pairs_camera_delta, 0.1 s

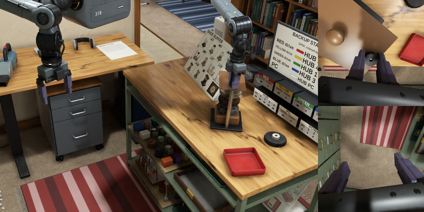R -370 -41 1348, -3 84 54, 66 -39 64, 94. L 345 -99 1734, -4 84 54, 31 52 -79, 27. Base. Camera 1099, 3 -84 -54

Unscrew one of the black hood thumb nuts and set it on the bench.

R: position x=+0 y=+0 z=+0 | L: position x=+0 y=+0 z=+0 rotation rx=+1.0 ry=-24.8 rz=-15.9 grip=-27
